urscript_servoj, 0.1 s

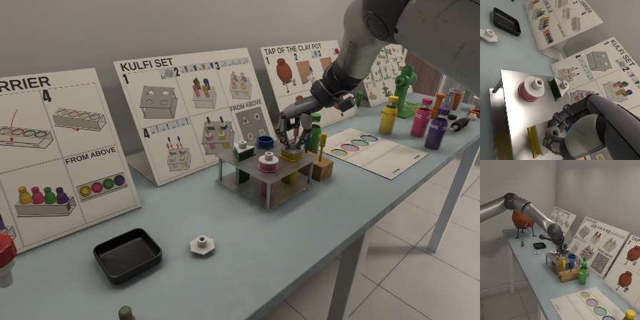R joints 127 39 -74 77 -90 69 73, 305 -627 108, 2 2 -100, 98 -19 2, 11, tips 12 25 104, 20 47 106, 4 49 105, -9 36 47. Torso joints 696. Base. Camera 389 27 399, 5 -89 -46, -100 -6 2
servoj([2.2193, 0.6804, -1.2891, 1.3484, -1.5779, 1.2066, 1.2693])
rq_move(221)
set_thumb([0.012, 0.025, 0.104])
set_index([0.020, 0.047, 0.106])
set_middle([0.004, 0.049, 0.105])
set_ring([-0.009, 0.036, 0.047])
set_torso([0.696])
set_base([0.000, 0.000, 0.0000])

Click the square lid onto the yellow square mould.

servoj([2.2242, 0.6744, -1.2971, 1.3509, -1.5807, 1.2114, 1.2736])
rq_move(206)
set_thumb([0.012, 0.022, 0.104])
set_index([0.020, 0.050, 0.106])
set_middle([0.004, 0.052, 0.105])
